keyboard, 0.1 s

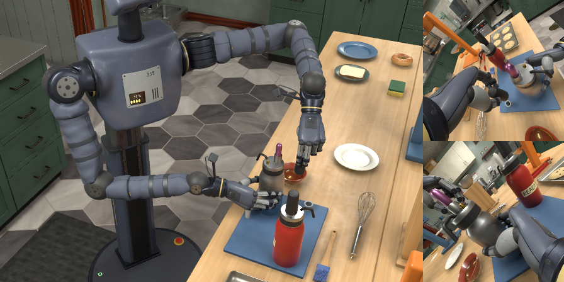R 185 1003 1133, 85 18 50, 51 -1 -86, 72, tips 15 6 125, 20 95 127, 4 91 125, -13 90 122, -28 92 108. L 275 895 1139, 0 100 0, 11 0 99, 22, tips 15 -28 125, 24 -64 125, 6 -64 126, -10 -41 57, -21 -41 52. Base. Camera 1106, 0 59 81, 100 -1 0

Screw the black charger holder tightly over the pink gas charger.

R> x15 L> a4 r25 s2 q6 x15 index -1 1 -1 little 0 -1 -1
